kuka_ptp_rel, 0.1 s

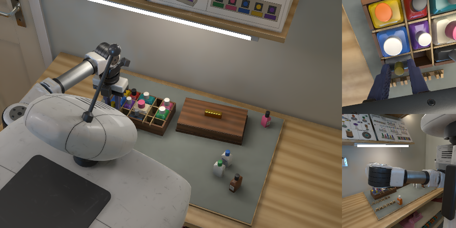R joints -87 101 92 98 79 87 -19, 651 325 80, 0 0 -100, 16 -99 0, 29. Torso joints 620. Base. Camera -230 -414 1303, 58 33 -75, 51 -86 1

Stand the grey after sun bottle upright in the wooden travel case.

; hold
